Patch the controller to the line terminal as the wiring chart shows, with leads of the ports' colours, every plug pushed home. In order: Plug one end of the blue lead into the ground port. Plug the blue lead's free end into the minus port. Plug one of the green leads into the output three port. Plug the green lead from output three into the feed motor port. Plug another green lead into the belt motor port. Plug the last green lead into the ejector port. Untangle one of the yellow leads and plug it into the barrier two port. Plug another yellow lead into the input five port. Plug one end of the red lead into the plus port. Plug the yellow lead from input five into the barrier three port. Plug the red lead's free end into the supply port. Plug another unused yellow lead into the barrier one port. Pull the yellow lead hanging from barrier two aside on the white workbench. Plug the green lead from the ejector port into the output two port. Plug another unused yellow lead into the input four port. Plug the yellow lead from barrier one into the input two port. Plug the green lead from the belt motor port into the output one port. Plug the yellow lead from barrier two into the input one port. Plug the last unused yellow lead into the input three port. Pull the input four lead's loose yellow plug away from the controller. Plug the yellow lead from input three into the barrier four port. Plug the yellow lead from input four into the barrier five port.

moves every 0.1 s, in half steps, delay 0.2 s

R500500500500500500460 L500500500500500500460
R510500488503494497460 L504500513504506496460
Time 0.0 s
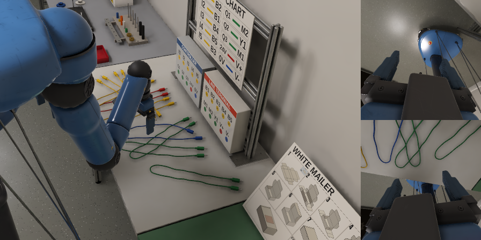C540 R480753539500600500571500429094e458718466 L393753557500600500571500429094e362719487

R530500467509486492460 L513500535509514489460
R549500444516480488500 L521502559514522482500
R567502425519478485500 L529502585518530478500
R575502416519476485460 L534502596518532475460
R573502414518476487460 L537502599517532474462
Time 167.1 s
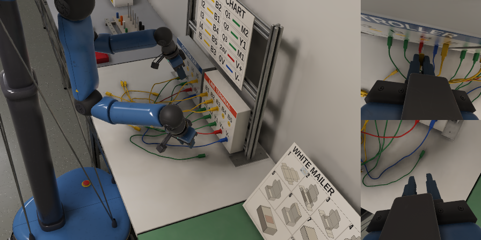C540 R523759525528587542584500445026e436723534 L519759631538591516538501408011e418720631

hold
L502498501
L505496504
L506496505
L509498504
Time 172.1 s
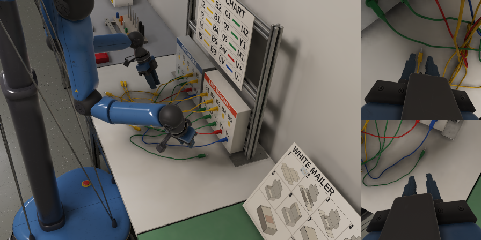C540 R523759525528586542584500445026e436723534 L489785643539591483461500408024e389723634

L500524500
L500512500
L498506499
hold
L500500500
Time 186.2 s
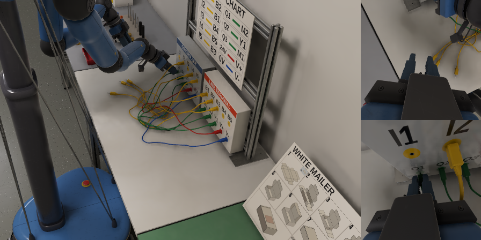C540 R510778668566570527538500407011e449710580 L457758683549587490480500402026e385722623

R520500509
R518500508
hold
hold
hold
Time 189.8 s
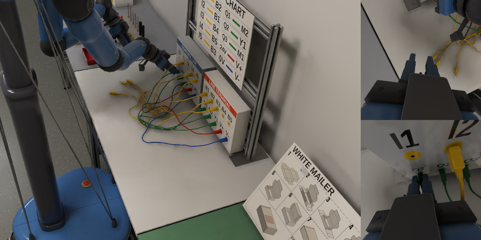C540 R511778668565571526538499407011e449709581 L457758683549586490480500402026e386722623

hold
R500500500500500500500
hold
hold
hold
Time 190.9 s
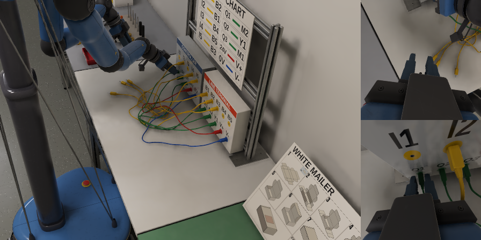C540 R511778668565571526537500407026e449710581 L458759683549587490480500402026e386722623

R475476488503500499500
R442470477501500503500
R413468464496502509500
R416466448493514519500
R433466431492532527500
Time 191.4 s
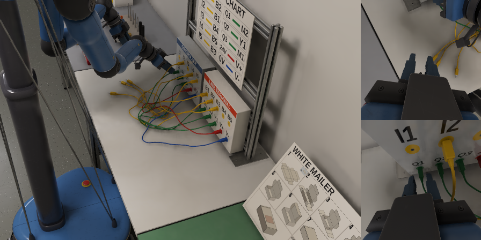C540 R504773665565571527537501407026e445714574 L458759683549587490480500402026e386722623

R450474419492544532500
R463484410493550534500
R470490400496554536500
R470494393500556533500
R473498388501558527500
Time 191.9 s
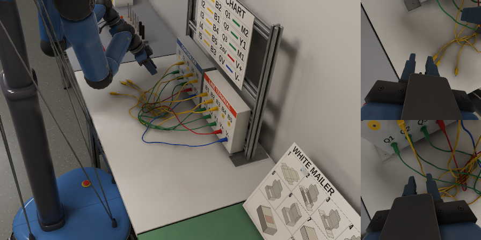C540 R486766645549587505508501400026e441718564 L457759683549587490480500402026e385722623

R475502384501560521500
R478506382503562512500
R482510383502564505500
R485518385496564498500
R488524388492564494500
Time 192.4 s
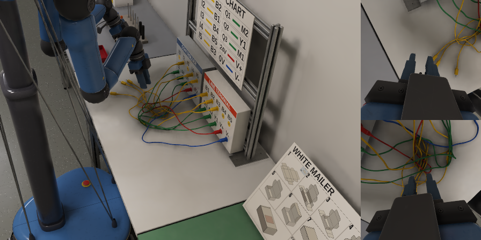C540 R479765615526596488454501411026e439722548 L458759683549587490480500402026e386722623

R490534398487562490500
R491544410483560490500
R494548438484548492500
R496544465487532494500
R498528486493516497500
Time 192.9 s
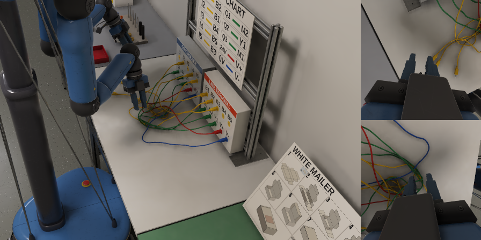C540 R476773586518593467412500452026e433723532 L457759683549587490480500402026e386722623

hold
hold
hold
R508498493505486503500 L500506471500510504492
R517494483511470505500 L502512439503522508500
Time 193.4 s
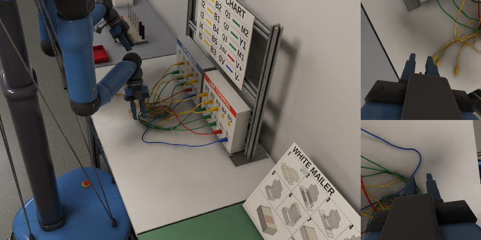C540 R475780581515590459406500467026e433723533 L458759683549587490480500402026e385722623

R528490469516454508500 L504518411504530511500
R538486456519442511500 L507522391504534511500
R543480445516438512500 L509524383504534511500
R548478441512438512500 L508526384504532511500
R550478440508438511500 L508528389505530509500
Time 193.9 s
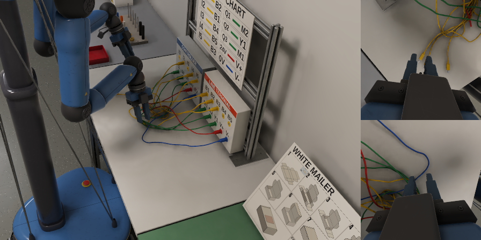C540 R481778575519595475422500438026e426722522 L459763665539590483460501409018e378721620

R551478438505436509500 L509528392506530507500
R553476434502436505500 L509528392505530509500
R554476432501438503500 L511528392505530509500
R555476429498436499500 L512532391507532508500
R558474428498434495500 L509536392509534509500
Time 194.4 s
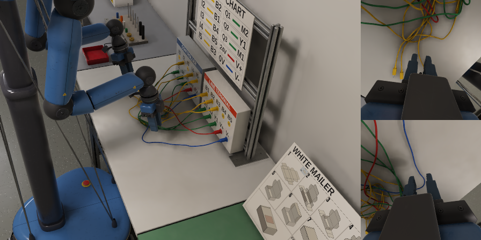C540 R495771557518598495471501404026e413720524 L461770634525595480435501424018e368720629

R557474430501436489500 L508534413508532506500
R557476434502436486500 L506532441506526505500
R553478439504436482500 L503520466503516504500
R549476443508438479500
R543476450512438479500 L501500498
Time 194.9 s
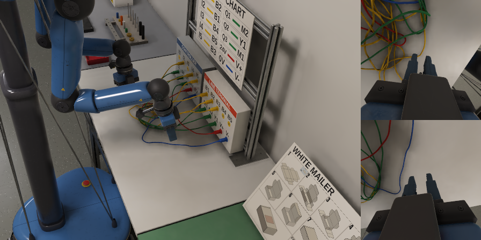C540 R511765538524597510533501406026e418722536 L463780609512598483415501447018e378722638

R537480458516440481500
R527486471514450484500
R517490483510462487500
R507494494505480494500
R501498498503494499500
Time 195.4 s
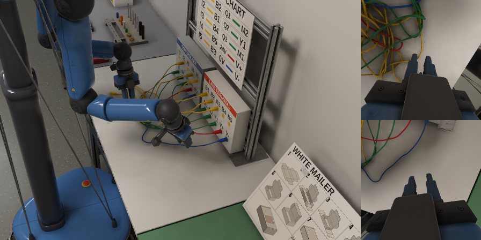C540 R521759525528589537578501438026e433723535 L463781607511598482414501449018e379722638

hold
hold
L503528495
L508556488
L508562488
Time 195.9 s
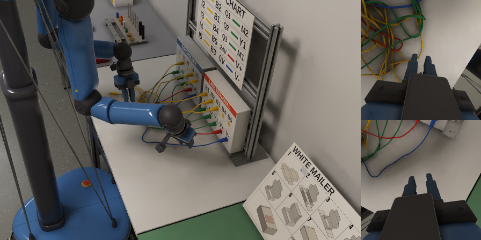C540 R522759524527587542584500445026e436723534 L463781607511598482414501449018e379722638

L504554491
L503530495
L501508498
hold
hold
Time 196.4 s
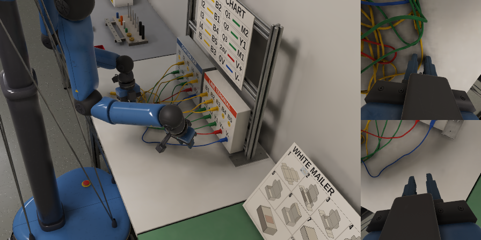C540 R522759524527587542584500445026e436723534 L464795605511598482414500449018e382723638

hold
L500500500500500500482
hold
hold
hold
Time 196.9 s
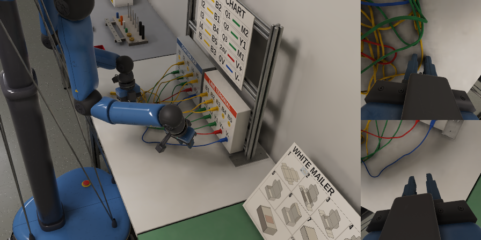C540 R522759524527587542584500445026e436723534 L464795605511598482414501449018e382723638

hold
hold
hold
hold
L490498513500496500500
L477494525500490500500
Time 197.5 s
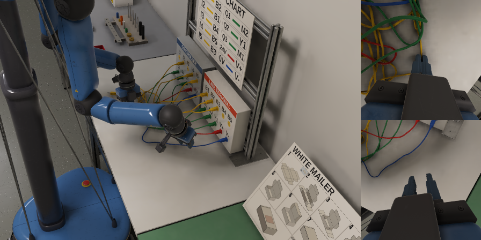C540 R522759524527587542584500445026e436723534 L464795605511598482414501449003e382723638

L466494535500482500500
L455498539500476500500
L447500537500468500500
L447500533500464500500
L456502523500470500500
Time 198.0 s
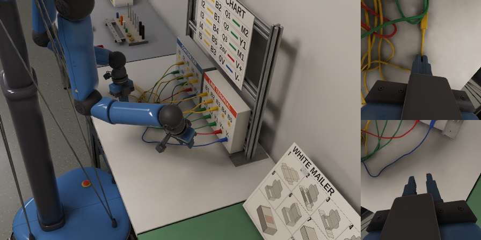C540 R522759524527587542584500445026e436723534 L456794613514598484423500436003e373721639

L467502513502476501500
L482500505502486501500
hold
hold
hold
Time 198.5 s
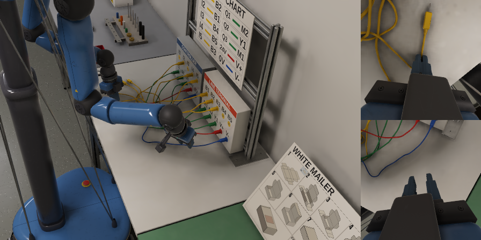C540 R522759524527587542584500445026e436723534 L447794617517598488439501420003e361717642

hold
hold
hold
L500500500500500500523
hold
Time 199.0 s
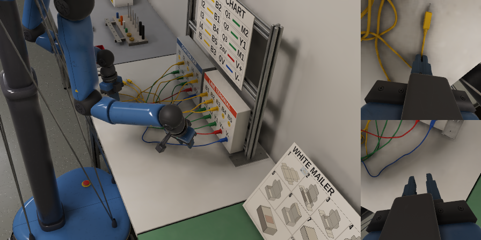C540 R522759524527587542584500445026e436723534 L447794617517598488439501421003e361717642

hold
hold
hold
hold
L500490500500500500539
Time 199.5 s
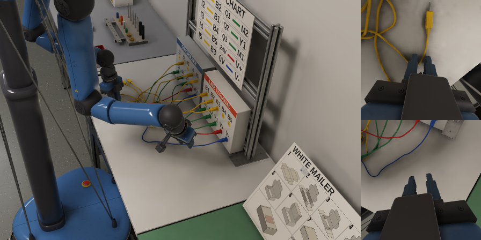C540 R522759524527587542584500445026e436723534 L447794617517598488439501421025e361718642

L500470500
L500446500
L503422499498500499500
L507406494
L511402490497500496500
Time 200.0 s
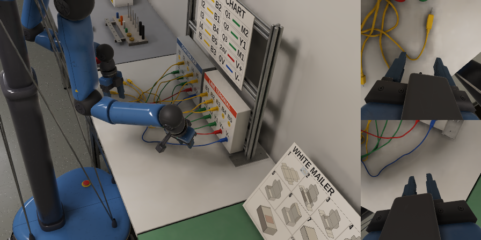C540 R522759524527587542584500445026e436723534 L447785617517598488439501420065e360717642

L524416482493498490461
L543452469489496486500
L555496462486496482500
L552544465488498483500
L540568472491498487500
